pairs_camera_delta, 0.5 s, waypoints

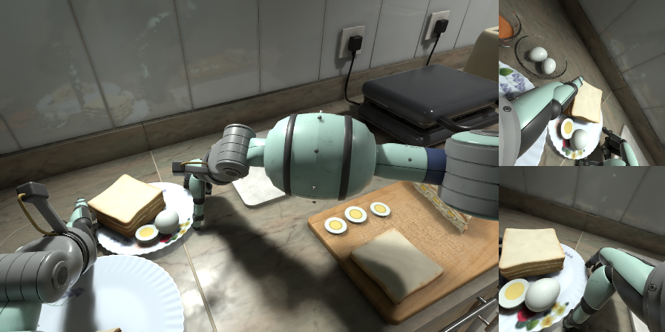R -119 79 622, -26 83 50, -33 -56 76, 72, tips 17 -12 122, 16 106 124, 6 44 74, -10 40 66. L -206 76 520, 54 -25 80, 76 -25 -59, 28, tips 56 -104 74, 26 -141 100, 5 -152 104, -19 -148 93. Camera 444, -4 -80 -60

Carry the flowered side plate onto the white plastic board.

R: position x=+9 y=-4 z=+5 rotation rx=+0.1 ry=-0.8 rz=-0.5 grip=-8 thumb thumb_x=-1 thumb_y=+5 thumb_z=+1 index index_x=+4 index_y=-5 index_z=+2 middle middle_x=+0 middle_y=+0 middle_z=+1 ring ring_x=+0 ring_y=-1 ring_z=+1 | L: position x=-10 y=+3 z=-5 rotation rx=+0.6 ry=+1.0 rz=-0.1 grip=+1 thumb thumb_x=+1 thumb_y=+0 thumb_z=+0 index index_x=+0 index_y=-2 index_z=-3 middle middle_x=-3 middle_y=-1 middle_z=-2 ring ring_x=+5 ring_y=+13 ring_z=+14
